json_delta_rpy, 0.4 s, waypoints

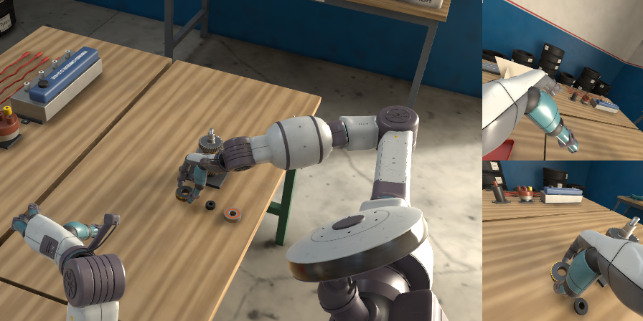R 656 -533 48, 29 25 -92, 67 -74 1, 31, tips 21 23 153, 22 93 155, 9 55 80. L 728 10 395, 20 -82 -53, -98 -13 -15, 119, tips 21 13 152, 30 -130 154, 6 -130 154. Camera 215 795 1293, 16 -76 -62, -96 -26 7

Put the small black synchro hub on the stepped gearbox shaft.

{"right": {"position": {"x": -3.2, "y": -10.8, "z": 98.3}, "rotation": {"roll": 0.0, "pitch": 0.0, "yaw": -6.3}, "grip": 0.14, "thumb": {"thumb_x": 2.7, "thumb_y": 29.9, "thumb_z": -6.8}, "index": {"index_x": 4.2, "index_y": -28.6, "index_z": -6.8}, "middle": {"middle_x": 0.0, "middle_y": 0.0, "middle_z": -0.2}}, "left": {"position": {"x": -0.6, "y": 0.8, "z": 0.3}}}
